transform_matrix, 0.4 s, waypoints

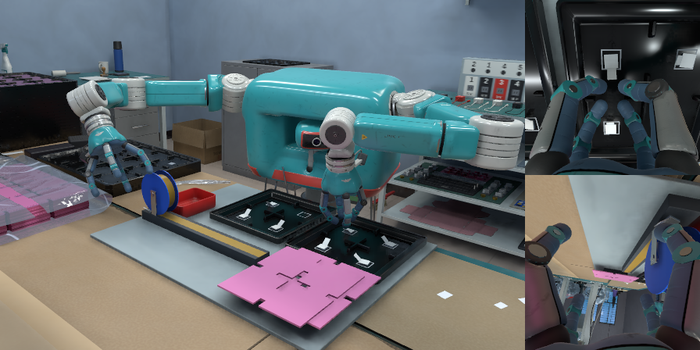R 583 -235 871, 17 63 -76, -72 61 34, 110, tips 0 -62 123, 62 0 123, 0 61 123, -61 0 123. L 362 206 807, -21 4 -98, -56 81 16, 22, tips 0 18 123, 18 0 123, 0 -17 123, -18 0 123. Base. Camera 1293 535 1219, -82 -48 -31, -51 86 2
right matrix: -0.677 -0.717 0.166 0.583 -0.490 0.607 0.626 -0.235 -0.550 0.342 -0.762 0.871; gripper: 0.110; thumb: 0.000 -0.062 0.123; index: 0.062 0.000 0.123; middle: 0.000 0.061 0.123; ring: -0.061 0.000 0.123
left matrix: -0.801 -0.560 -0.212 0.362 -0.580 0.813 0.045 0.206 0.147 0.159 -0.976 0.807; gripper: 0.022; thumb: 0.000 0.018 0.123; index: 0.018 0.000 0.123; middle: 0.000 -0.017 0.123; ring: -0.018 0.000 0.123
base: 0.000 0.000 0.000

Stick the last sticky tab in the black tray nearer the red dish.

right matrix: -0.850 -0.517 0.101 0.605 -0.398 0.756 0.520 -0.198 -0.346 0.402 -0.848 0.829; thumb: 0.000 -0.061 0.123; index: 0.062 0.000 0.122; middle: 0.000 0.062 0.123
left matrix: -0.796 -0.569 -0.208 0.362 -0.588 0.808 0.043 0.206 0.143 0.156 -0.977 0.808; index: 0.017 0.000 0.123; middle: 0.000 -0.018 0.123
base: 0.000 0.000 -0.001
